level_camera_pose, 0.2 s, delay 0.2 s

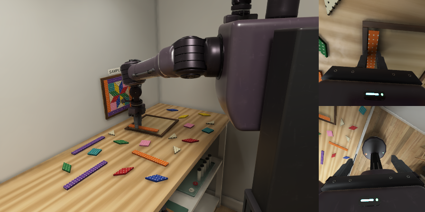R 301 57 804, 0 100 0, 100 0 -6, 110. L -142 492 1072, 0 100 -1, 47 1 88, 24. Base. Camera 528, -1 33 94, 100 4 0
R575514451500600500600500494110 L464623518500600499547501588024 B500500500

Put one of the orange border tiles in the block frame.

L464623518500600499547501589000
